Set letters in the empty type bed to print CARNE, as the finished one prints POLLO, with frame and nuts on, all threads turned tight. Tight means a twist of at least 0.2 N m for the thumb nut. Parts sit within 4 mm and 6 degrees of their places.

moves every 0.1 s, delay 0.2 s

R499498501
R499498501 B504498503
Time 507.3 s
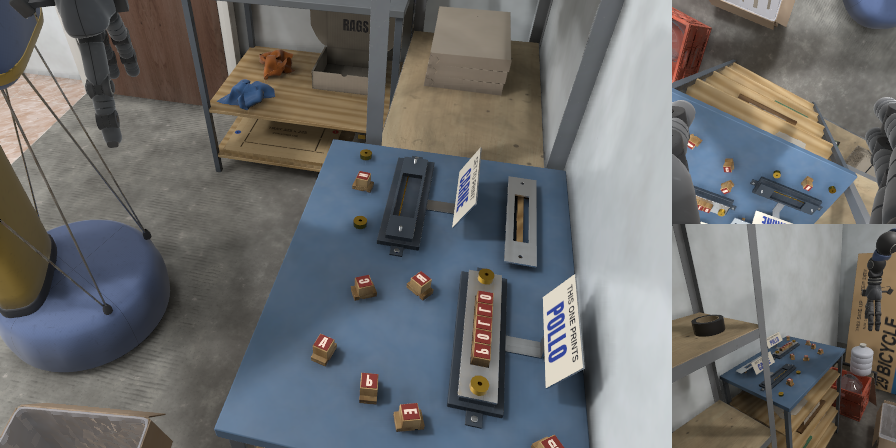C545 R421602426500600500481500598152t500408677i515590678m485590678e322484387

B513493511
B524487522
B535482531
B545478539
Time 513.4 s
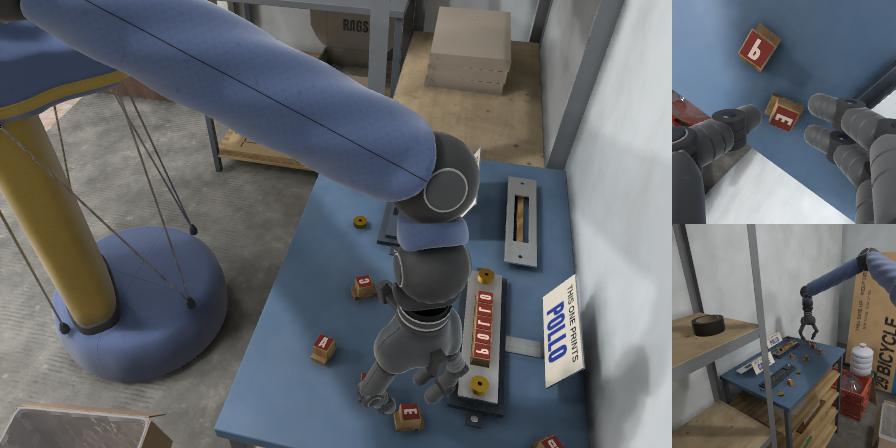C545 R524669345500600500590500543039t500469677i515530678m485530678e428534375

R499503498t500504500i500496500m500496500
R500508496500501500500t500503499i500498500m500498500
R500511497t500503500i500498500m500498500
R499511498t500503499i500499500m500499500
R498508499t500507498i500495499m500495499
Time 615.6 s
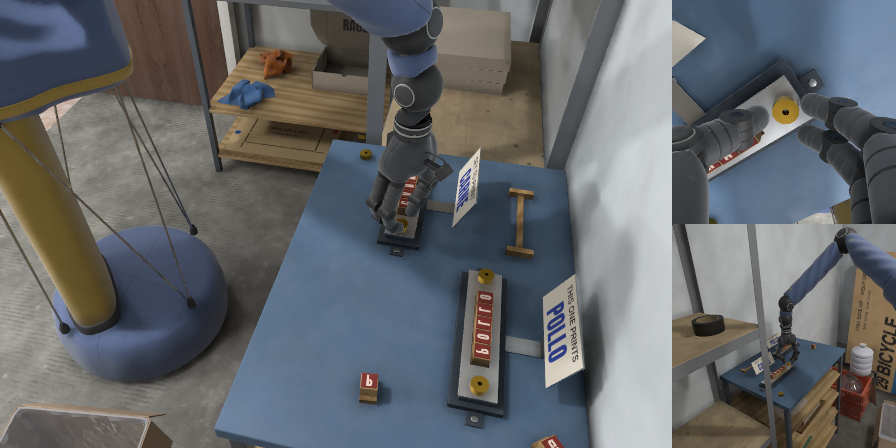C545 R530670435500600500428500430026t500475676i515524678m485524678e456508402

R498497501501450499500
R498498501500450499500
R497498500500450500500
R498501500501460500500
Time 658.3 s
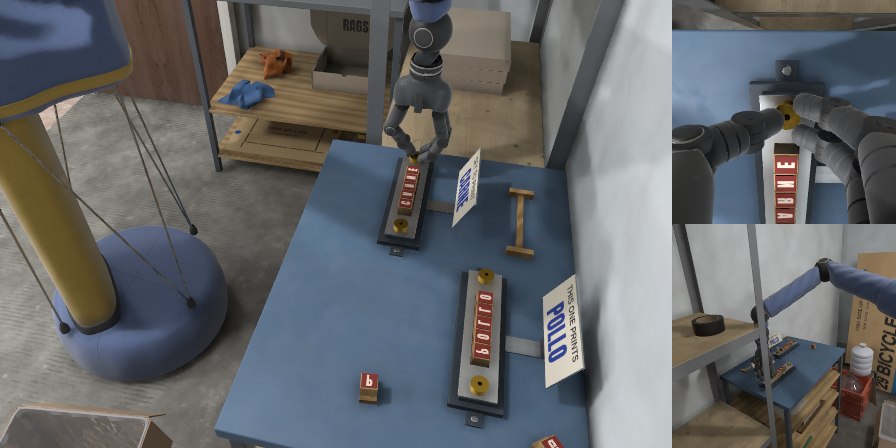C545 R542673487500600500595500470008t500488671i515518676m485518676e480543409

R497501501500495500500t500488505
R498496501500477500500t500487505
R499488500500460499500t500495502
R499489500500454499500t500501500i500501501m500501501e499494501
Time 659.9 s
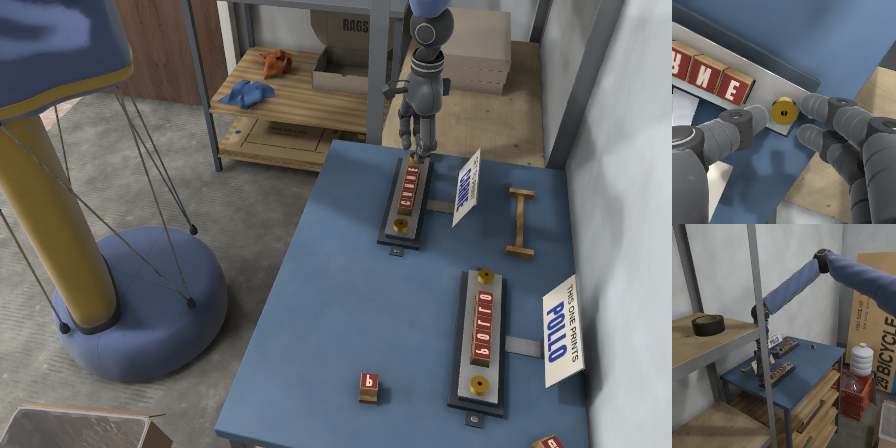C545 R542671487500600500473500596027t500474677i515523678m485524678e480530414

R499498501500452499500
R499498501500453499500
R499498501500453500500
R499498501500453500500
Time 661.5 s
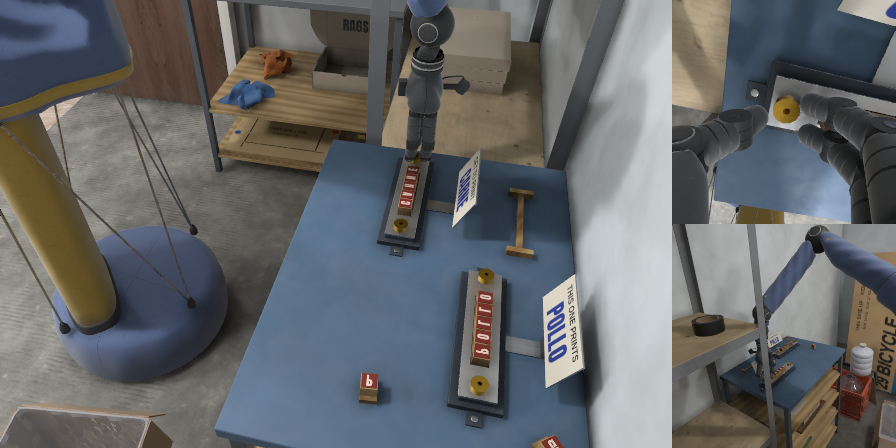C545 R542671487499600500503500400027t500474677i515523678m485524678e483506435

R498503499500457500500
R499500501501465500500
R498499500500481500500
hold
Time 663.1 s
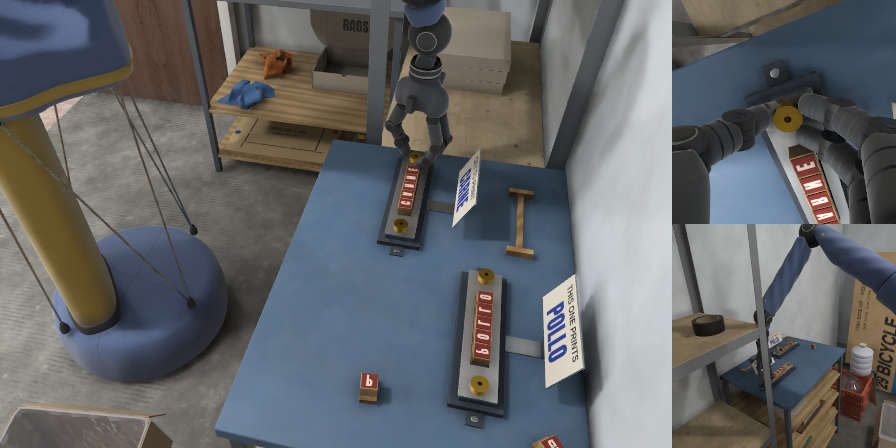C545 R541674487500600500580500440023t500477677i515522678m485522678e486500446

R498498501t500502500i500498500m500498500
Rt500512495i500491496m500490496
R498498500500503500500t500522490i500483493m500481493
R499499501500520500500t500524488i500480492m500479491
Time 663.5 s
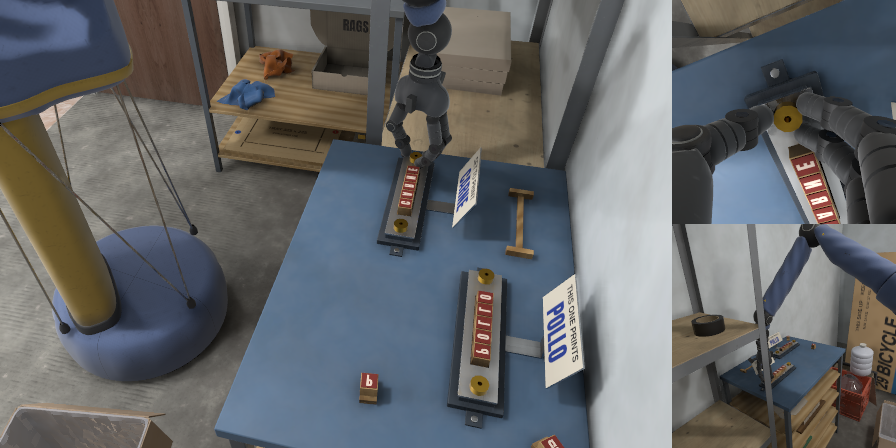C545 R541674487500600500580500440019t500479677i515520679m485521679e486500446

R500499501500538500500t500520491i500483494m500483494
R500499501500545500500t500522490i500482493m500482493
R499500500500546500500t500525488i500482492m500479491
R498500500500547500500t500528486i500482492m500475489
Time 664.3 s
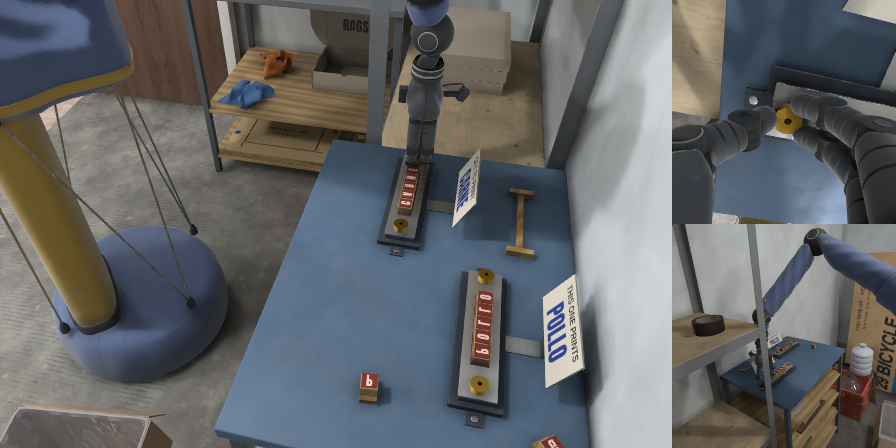C545 R543675488500600500483500402012t500482675i515515677m485519678e485510434

R497500501500545500500
R496500501500528500500
R496500502500510500500
hold
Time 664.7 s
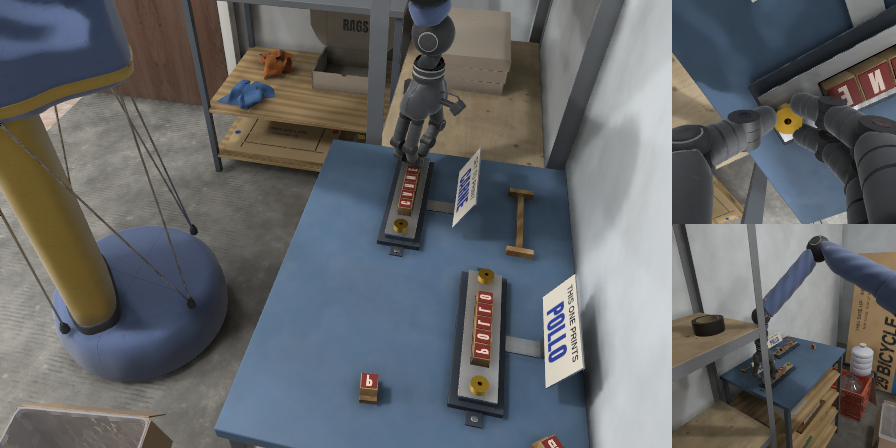C545 R543675487500600500426500433012t500482675i515515677m485519678e484517427

hold
R496500503500517500500
R496500503500531500500
R496500503500523500500
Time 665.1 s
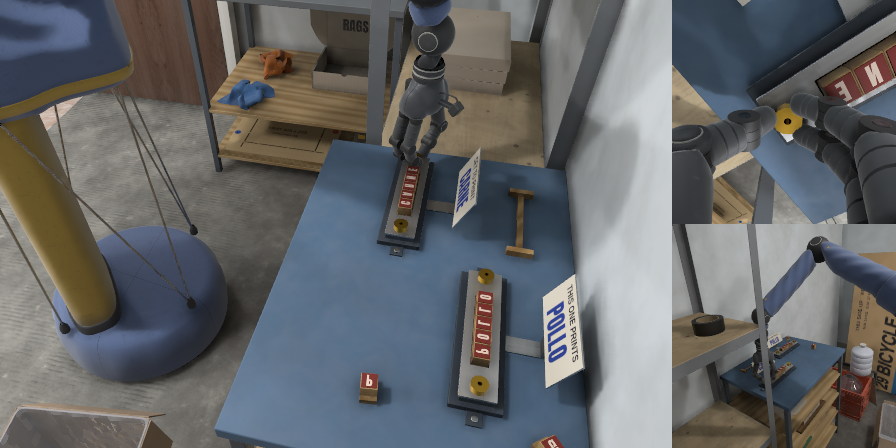C545 R543675487500600500422500438012t500482675i515515677m485519678e484518426

R496500503500509500500
hold
hold
R497500504501517500500
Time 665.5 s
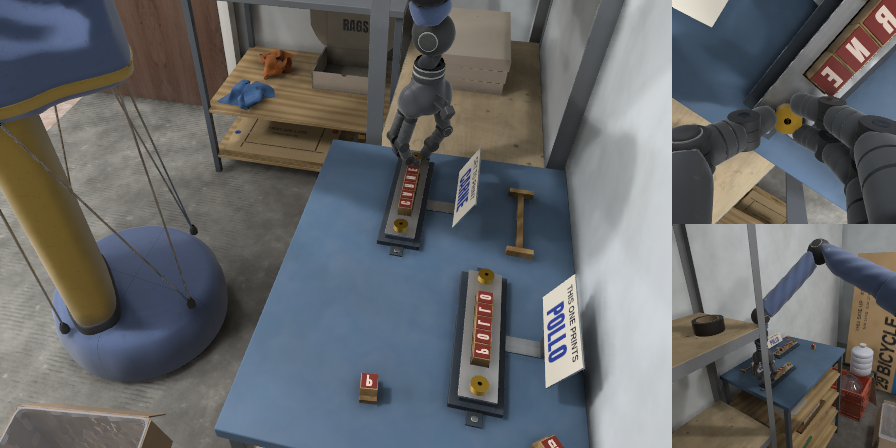C545 R543675487500600500408500461012t500482675i515514677m485519678e484520424

R497500504501531500500
R497499504500523500500i500480490m500474489
hold
R497500505500503499500
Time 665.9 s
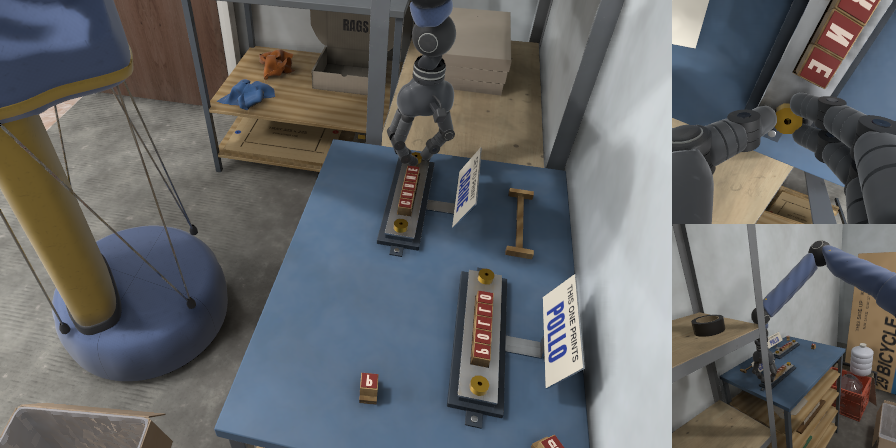C545 R543675487500600500401500486012t500482675i515514677m485519678e483522422

hold
hold
R498500505501517500500
R498500504500531500500
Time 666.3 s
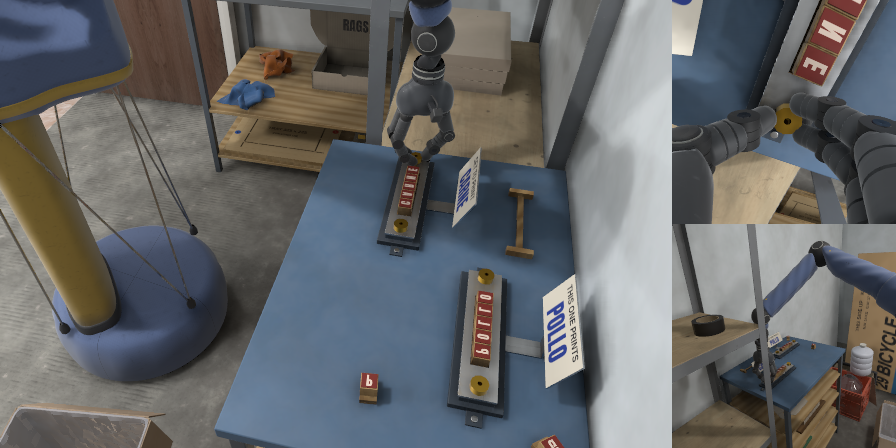C545 R543675487500600500401500490012t500482676i515514677m485519678e483523422

R498499504500524500500
hold
hold
hold
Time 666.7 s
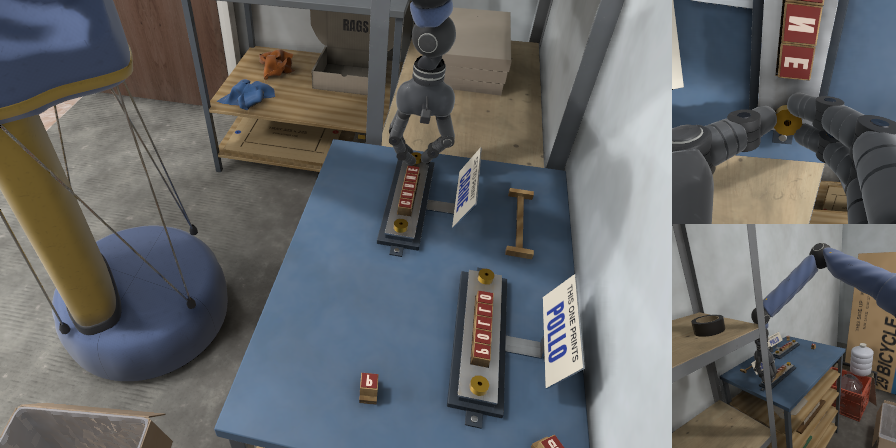C545 R543675486499600500402499519011t500482675i515512676m485520678e483525420

R499499506500512499500
R499499506500521499500
R500499506500515499500
hold
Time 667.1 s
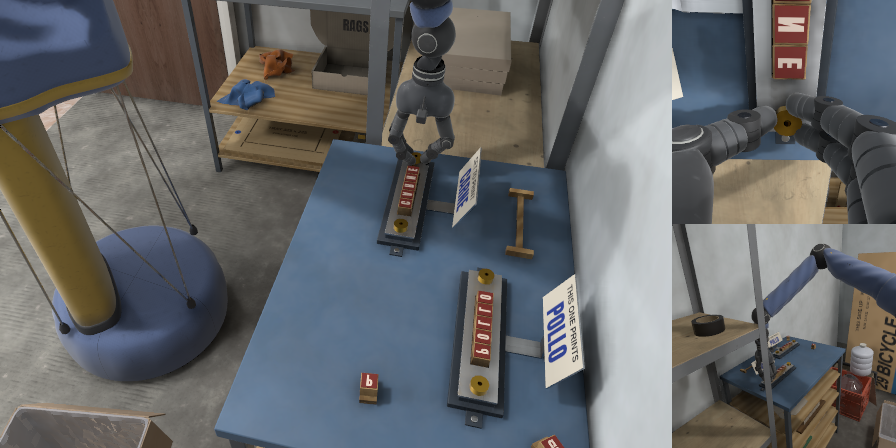C545 R543675486500600500405500531010t500482675i515510675m485520678e482526419

Ri500488495
R501500507
Rt500522489i500492497m500479492
R500497506t500508497i500497499m500493498
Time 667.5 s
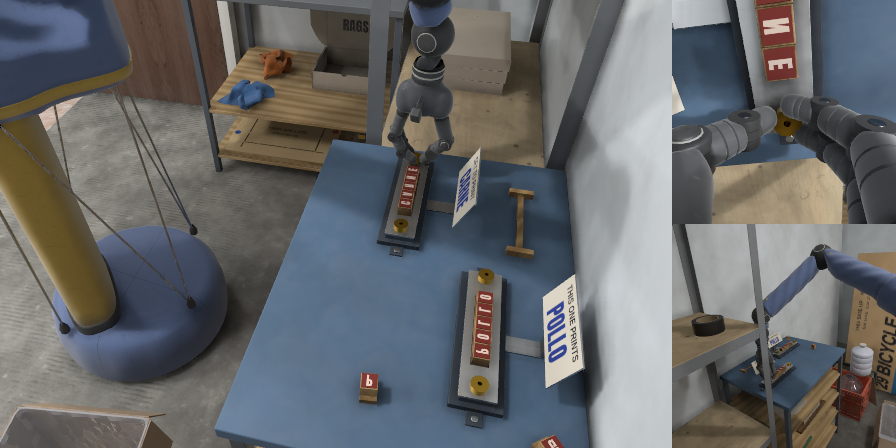C545 R542674486500600499408500539009t500482675i515506672m485521678e482526419

R500493505t500499500i500501500m500501500
R499491505t500498500i500502500m500502500
R499489505t500497500i500504500m500502499
R500490505t500497500i500505500m500503499
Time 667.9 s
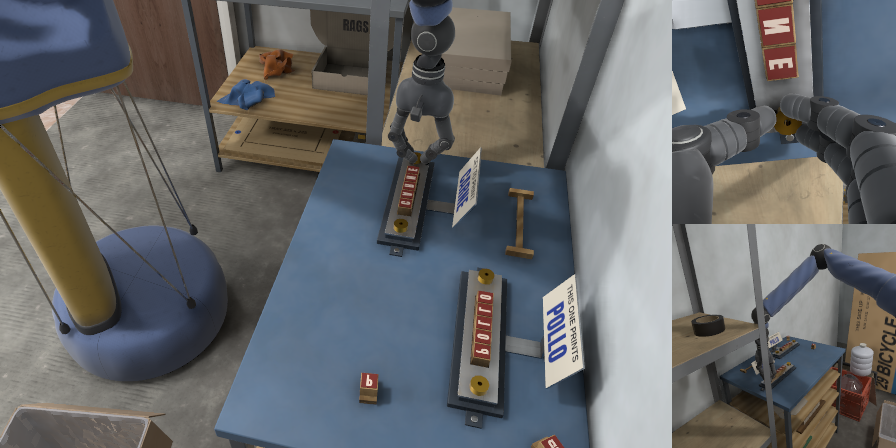C545 R543674486500600499408500540011t500481676i515506673m485523679e482526418

Rm500502500
Rt500498500i500507501m500501500
Rt500498500i500509503
Rt500498501i500510504m500499500
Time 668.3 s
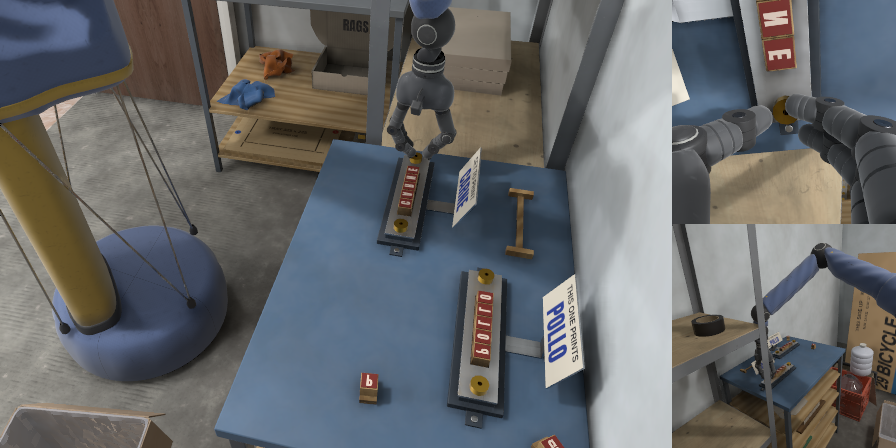C545 R543671487500600500408500539017t500478676i515511673m485525678e481525418

Rt500498501i500508504
hold
Rt500499500i500503501
R498497501500489500500e501502500
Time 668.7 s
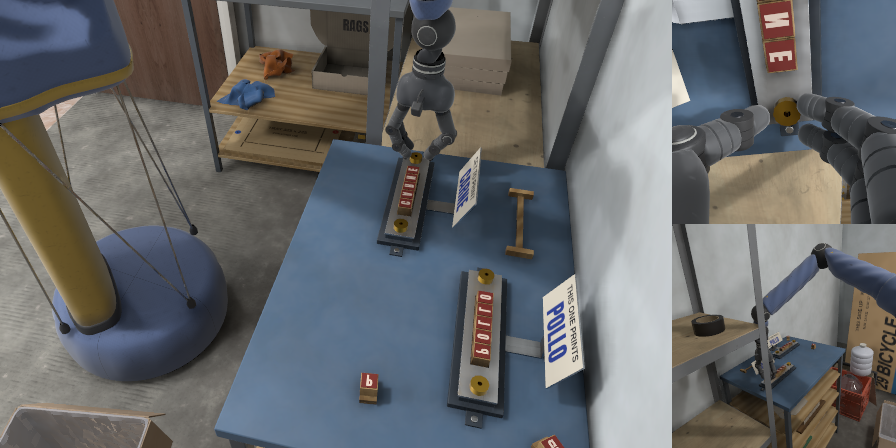C545 R543672487500600500408500539025t500475677i515521677m485524678e481525418

R498496501500470500500
R498496501500457500500i500501500
R498497502500452500500
R498498502500451500500
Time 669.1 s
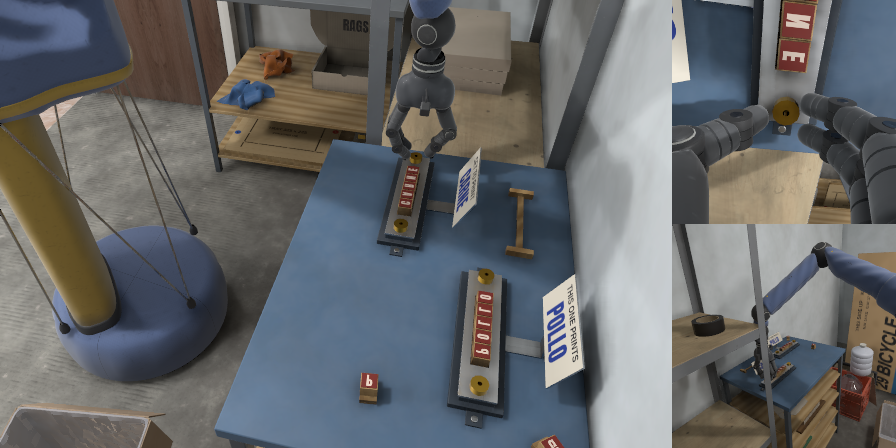C545 R543671487500600500401500510026t500475676i515523678m485524678e481524418

R499498501500451500500
R499498500501451500500
R498498500501452500500e502491510
R498498501500452500500
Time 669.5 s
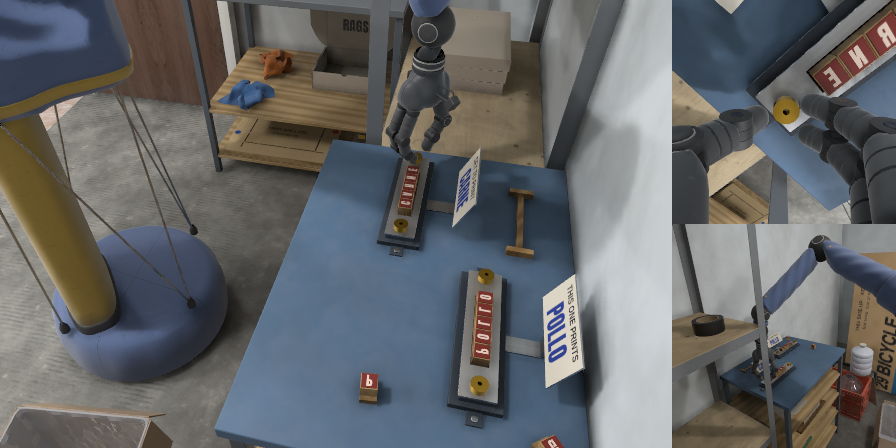C545 R542671487500600500421500439026t500475676i515524678m485524678e482517424

R497498501500451500500
R498498501501451500500
R498499501501451499500
R498502500501451499500
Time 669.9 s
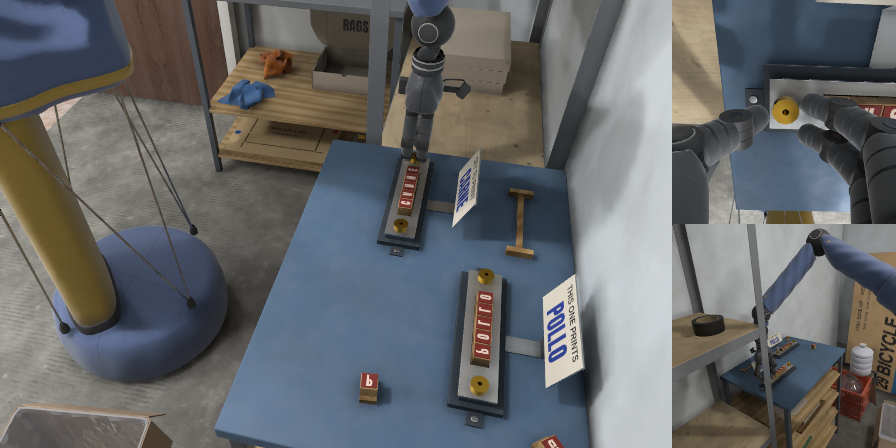C545 R542671487499600500484500401027t500475676i515524678m485524678e483510431

R498505500500452500500
R498504500500456500500
R499500500500462500500
R498499500500477500500
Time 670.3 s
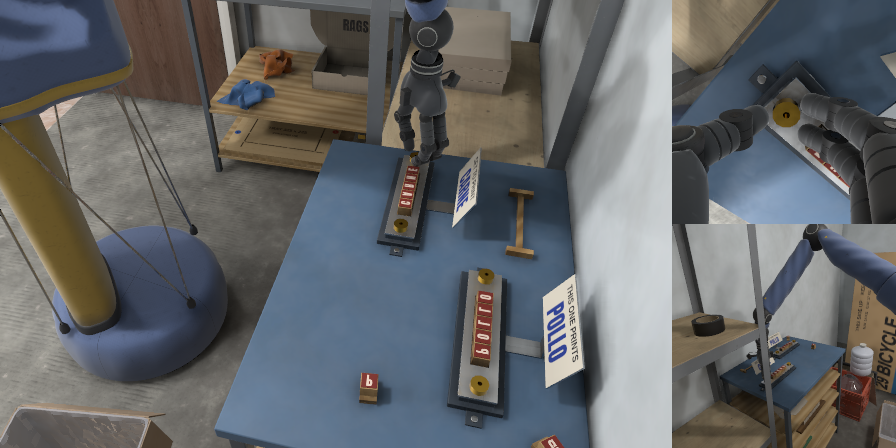C545 R542673488500600500554500416027t500475676i515524678m485524678e484504439

hold
hold
R499498500
Rt500501500i500498500m500498500
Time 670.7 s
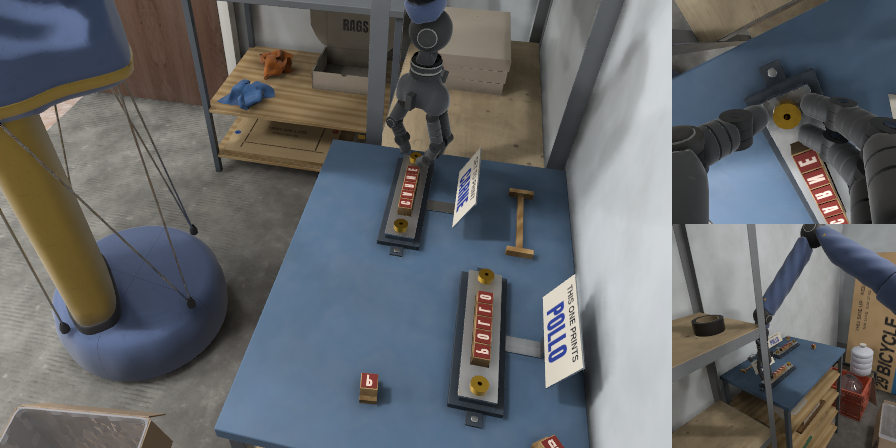C545 R542673487500600500576500435027t500475676i515524678m485524678e485501444

R499499501t500504499i500497499m500496499
R498500501t500501500i500499500m500498500
R498502501t500506498i500496499m500496498
R498503501t500499501i500500501m500501501
R499502500
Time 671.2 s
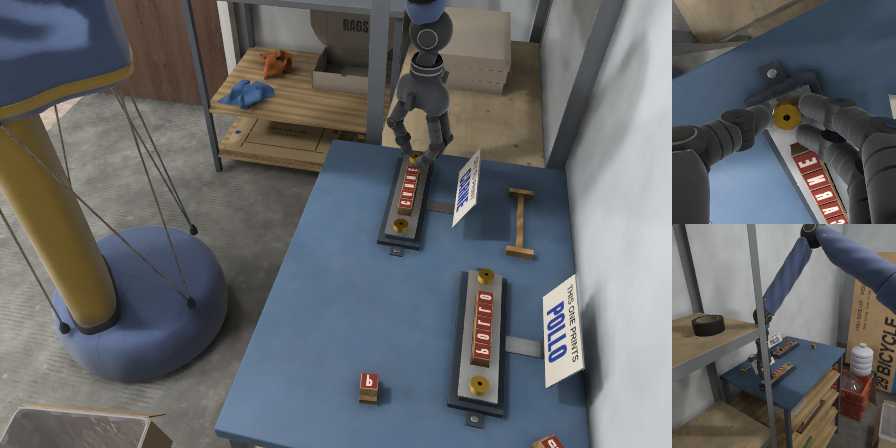C545 R542673487500600500575500434022t500477676i515522677m485522678e485501444

Rm500502501
Ri500502501
hold
Rt500503500i500498500m500497500
R498498500t500505499i500497499m500496499
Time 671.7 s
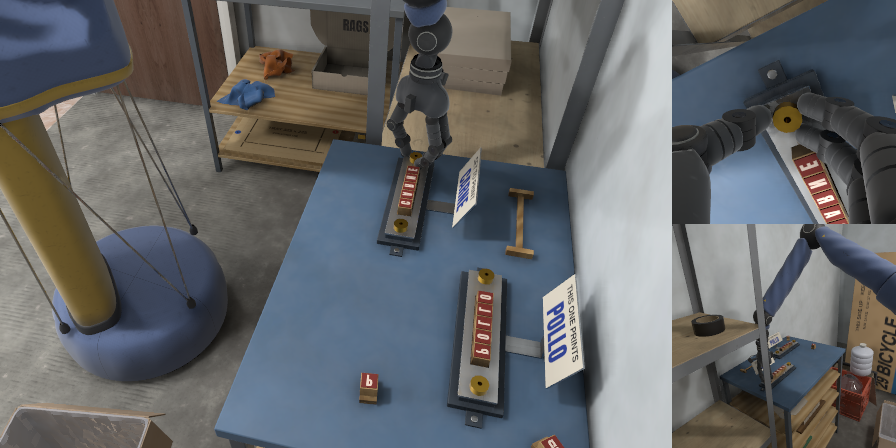C545 R542675488500600500575500434022t500477676i515521678m485522678e486502444

Rt500517494i500487496m500487496
Rt500527487i500479491m500479491
R499497501t500529485i500476490m500477490
R499497501500509499500t500529485i500476490m500477490
R499498501500520499500
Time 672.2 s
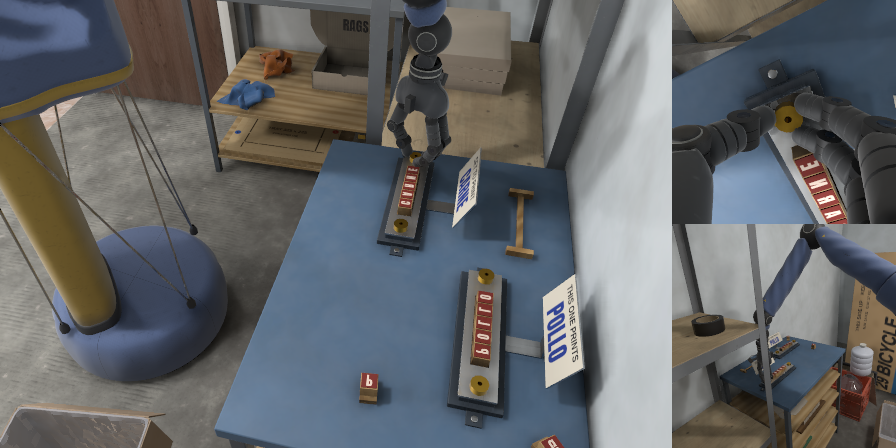C545 R541675487499600500575500434014t500482676i515518677m485518677e486502444

R499499500500526500500e501515485
R499499500500525500500
R498499500500516500500i500480491
R497499500500507500500i500482492m500475489
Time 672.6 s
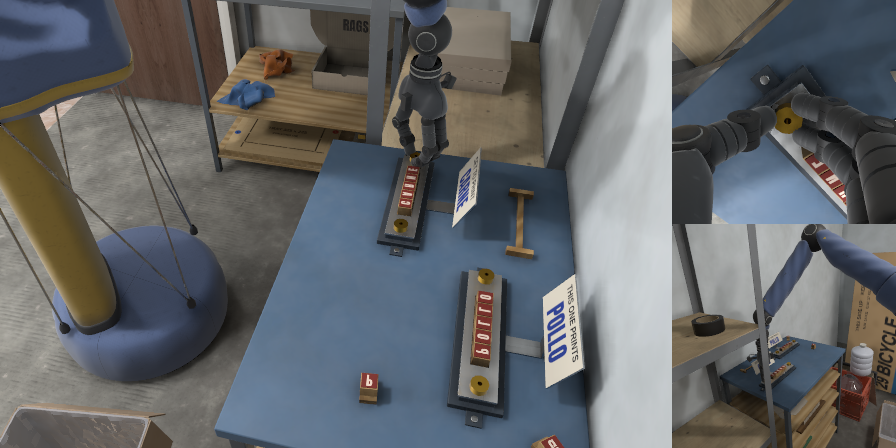C545 R542675488500600500553500415012t500482675i515515677m485519677e485505440

hold
hold
R496499499500517500500
R495499499500531500500
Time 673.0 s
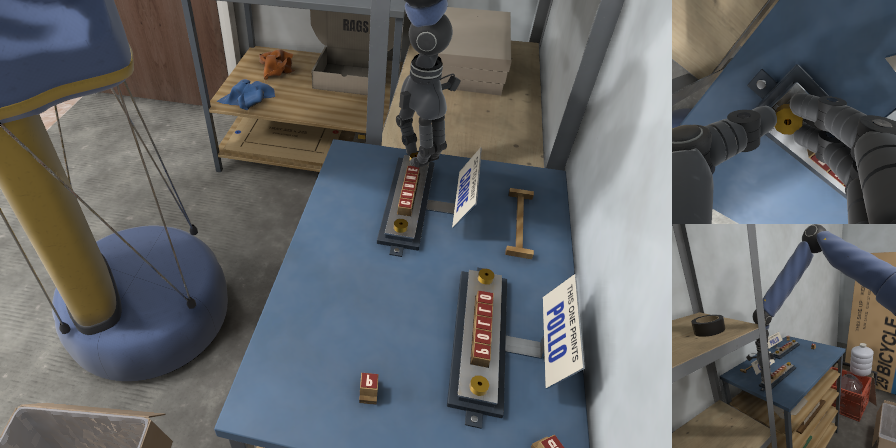C545 R542675488500600500545500411012t500482675i515514676m485520677e485506438

R494499499500523501500
R493499499500509501500i500483491m500474489
hold
hold
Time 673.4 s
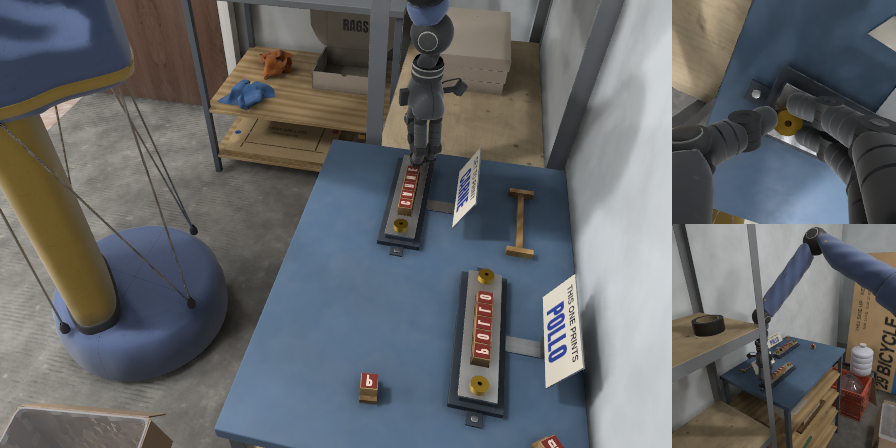C545 R543675488500600500517500402011t500483675i515511676m485521678e485509435

R494499499t500514494i500492497m500486496
R495499499t500499500i500500501m500499500
Rt500498500i500502500m500501500
Rt500498500i500502500m500502500
hold
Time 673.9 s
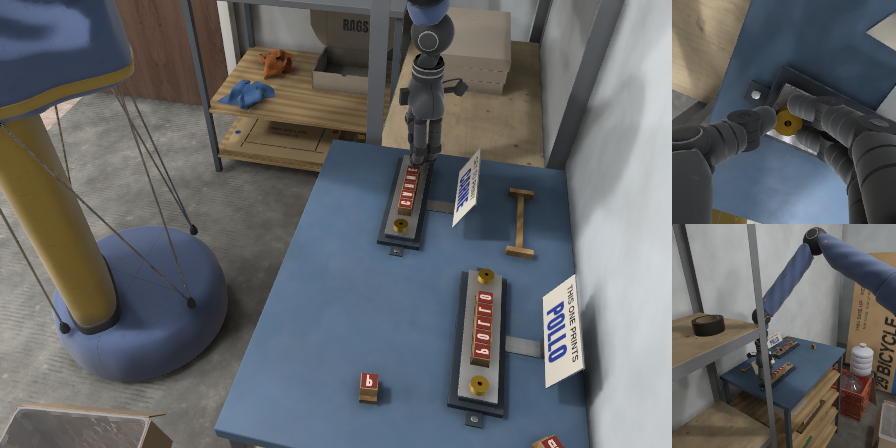C545 R543675488500600500516500401013t500481675i515513677m485522678e485509435

Ri500500499
Rm500502500
hold
Rm500503500
hold
Rt500501499i500497498
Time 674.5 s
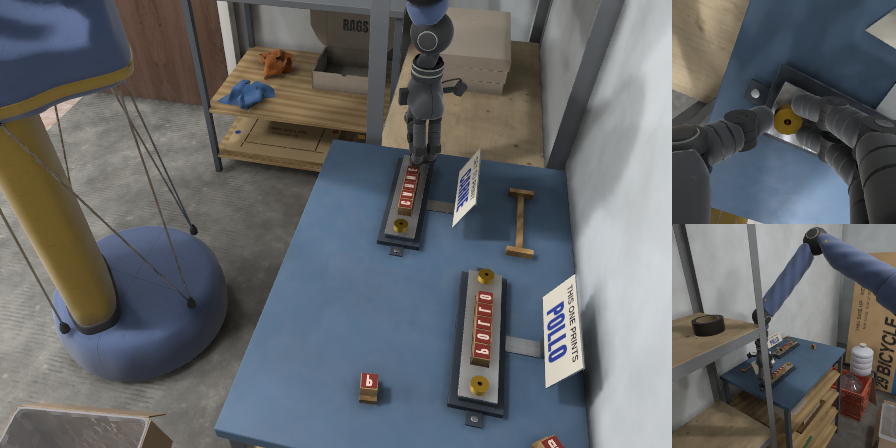C545 R543675488500600500516500401017t500479675i515516677m485522677e485509435

Rm500504501
hold
R496497500
R496488499i500496499
R494476498500501500500m500504501
R490463494500506500500i500498499m500499500
R487455489500512500500t500494501i500510502m500501500
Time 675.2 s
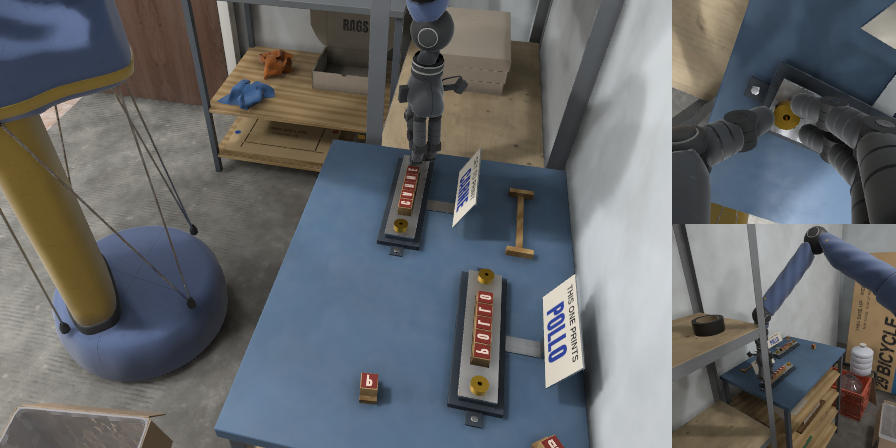C545 R542671487500600500516500401017t500480675i515514675m485525678e484508434

R482457484500519500500t500484502i500521503m500509500
R479461481500524501500t500476502i500529503m500518500e469487473
R477464480500526501500t500472501i500531501m500525500e470485479
R478464480499526501500t500476500i500526500m500523500
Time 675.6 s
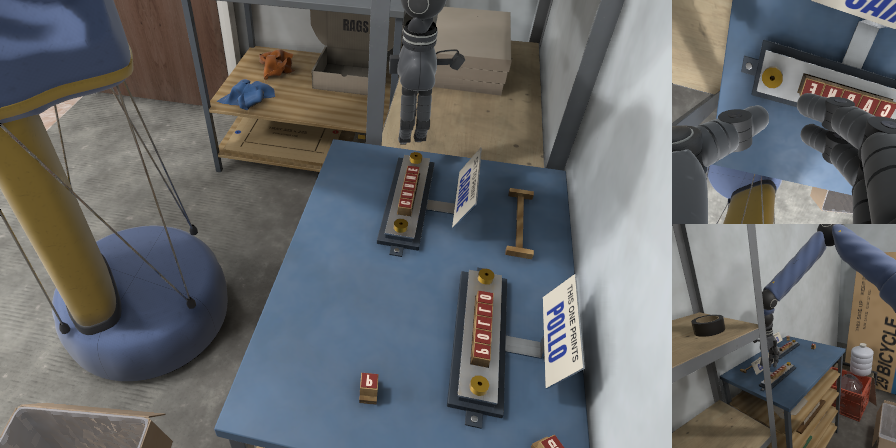C545 R536654481501600501493501400033t500471676i515525677m485530678e472500424

R481470483499521501500
R485478487499513501500
R491487492499506501500
R496494498
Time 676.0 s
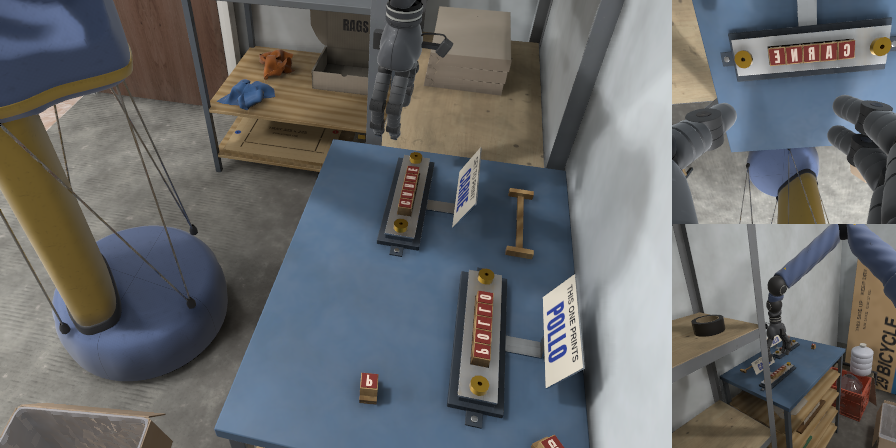C545 R527640473501600501460501408087t500444676i515554678m485554678e457494414

hold
hold
hold
hold
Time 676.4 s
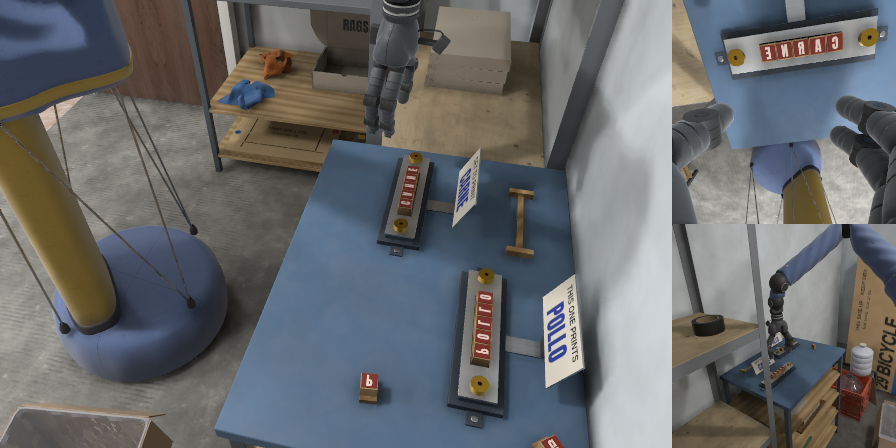C545 R526638472500600500457500410089t500443676i515555678m485555678e454492412

hold
hold
hold
hold
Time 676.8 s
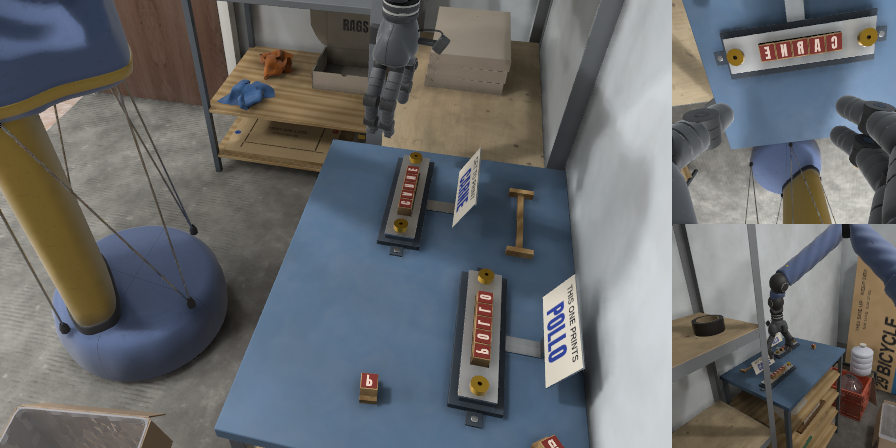C545 R526638472500600500457500410089t500443676i515555678m485555678e454492412

hold
hold
hold
hold
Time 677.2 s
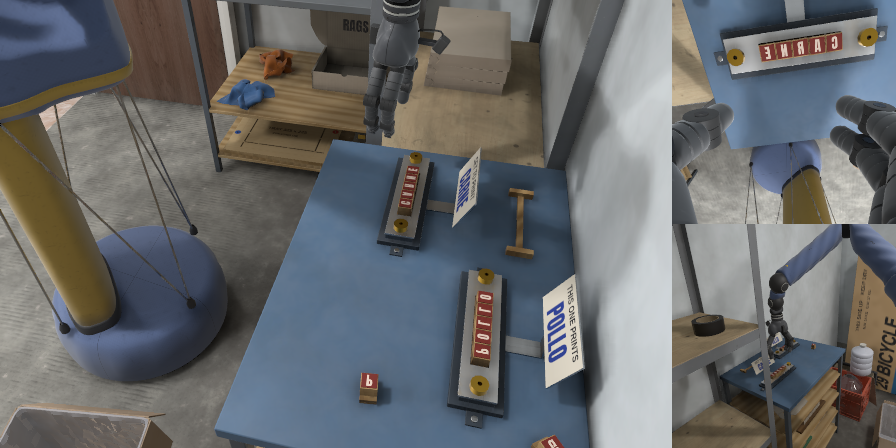C545 R526638472500600500457500410089t500443676i515555678m485555678e454492412

done
